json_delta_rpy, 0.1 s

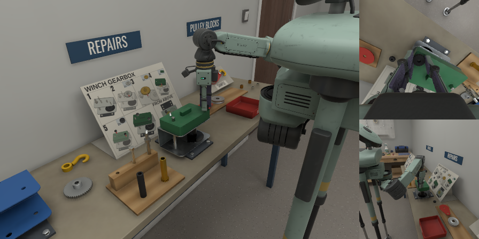R 535 -49 161, 0 0 -100, -50 87 0, 27. Base. Camera 37 610 536, 62 -63 -47, -73 -68 -5

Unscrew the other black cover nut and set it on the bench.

{"arm": {"position": {"x": 0.9, "y": -0.1, "z": 0.0}, "rotation": {"roll": 0.0, "pitch": 0.0, "yaw": 12.1}, "grip": 0.19}}
